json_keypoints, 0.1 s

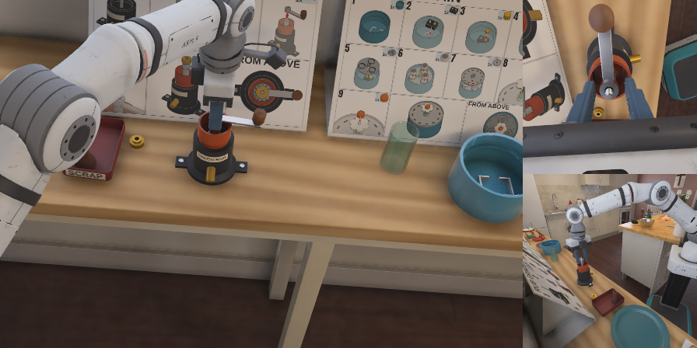R 508 -544 142, 0 0 -100, -95 32 0, 36. Camera -305 -253 1055, 57 -28 -78, -31 -94 11
{"arm": {"points": [507.9, -544.2, 262.3, 534.9, -552.5, 142.3, 481.9, -534.8, 142.2]}}

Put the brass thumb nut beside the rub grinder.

{"arm": {"points": [508.1, -544.0, 264.4, 535.0, -552.4, 144.5, 482.1, -534.7, 144.4]}}
